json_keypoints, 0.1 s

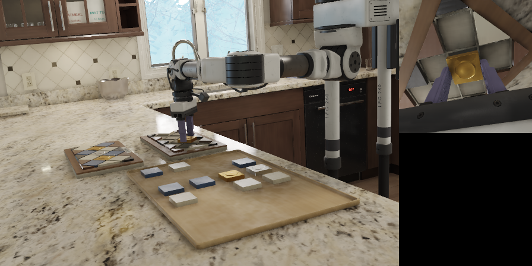R 600 -325 45, 0 0 -100, 77 63 0, 49. Base. Camera 1201 925 348, -45 -87 -21, -88 48 -9
{"arm": {"points": [599.8, -324.7, 164.8, 573.0, -346.6, 44.8, 626.4, -302.7, 44.7]}, "base": [0.0, 0.0, 0.000]}

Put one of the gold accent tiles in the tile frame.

{"arm": {"points": [599.3, -324.2, 163.1, 574.6, -344.5, 43.1, 623.7, -303.9, 43.0]}}
